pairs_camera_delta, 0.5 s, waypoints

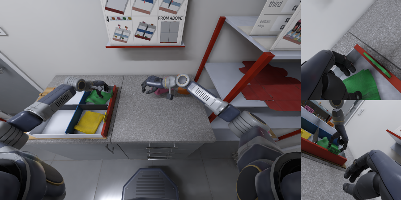R -27 -53 669, -44 41 80, -83 -53 -18, 7, tips 15 36 125, 23 58 126, 7 57 126, -10 40 66, -21 39 60. L -322 -48 767, 1 57 82, -23 80 -55, 40, tips 15 -18 124, 24 -74 126, 6 -74 126, -9 -41 66, -21 -39 60. Base. Head 0 52. Camera 633, 0 -61 -79

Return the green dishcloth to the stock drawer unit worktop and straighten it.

R: position x=+0 y=+0 z=+0 grip=-1 thumb thumb_x=+0 thumb_y=+1 thumb_z=-1 index index_x=+0 index_y=+0 index_z=+0 middle middle_x=+0 middle_y=-1 middle_z=+0 ring ring_x=+0 ring_y=-1 ring_z=+0 little little_x=+0 little_y=+0 little_z=+0 | L: position x=-31 y=+6 z=-31 rotation rx=-4.8 ry=-6.3 rz=-2.1 grip=-1 thumb thumb_x=+0 thumb_y=+0 thumb_z=+0 index index_x=+0 index_y=-1 index_z=+0 middle middle_x=+0 middle_y=-1 middle_z=+0 ring ring_x=+0 ring_y=+0 ring_z=+0 little little_x=+0 little_y=+0 little_z=+0 | base forward=+0 left=+0 turn_left=+0.0
